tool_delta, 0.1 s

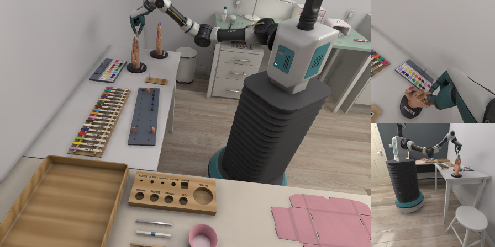R -226 494 1287, -5 100 0, -100 -5 2, 0, tips 15 37 124, 16 55 126, 6 45 63, -10 42 56, -22 42 51. Base. Camera 1516, 6 66 75, 100 -8 0

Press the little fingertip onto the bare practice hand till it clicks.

R453514501499498519500t503517494i503483493m500500500r500499501l500500500 B500500500
